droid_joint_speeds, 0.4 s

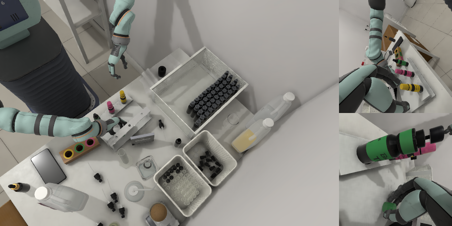R joints 81 11 -69 42 115 -45 -78, 629 109 27, 48 15 -86, -30 95 0, 15, tips 12 22 105, 20 49 106, 5 51 106. L joints 96 95 -97 126 103 -31 -22, 470 246 168, 30 8 -95, -30 95 -1, 38, tips 12 -14 104, 20 -65 105, 6 -65 105. Torso joints 186. Base. Camera 917 9 928, -23 32 -92, 66 74 9

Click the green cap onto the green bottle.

[0.01, 0.04, -0.03, 0.09, -0.03, 0.02, 0.07, 1.00, 0.002, 0.025, -0.005, -0.001, -0.017, -0.002, 0.000, 0.006, -0.002, 0.00, 0.00, 0.00, 0.00, 0.00, 0.00, 0.00, 0.52, 0.000, 0.000, 0.000, 0.000, 0.000, 0.000, 0.000, 0.000, 0.000, 0.000, 0.000, 0.000, 0.000]
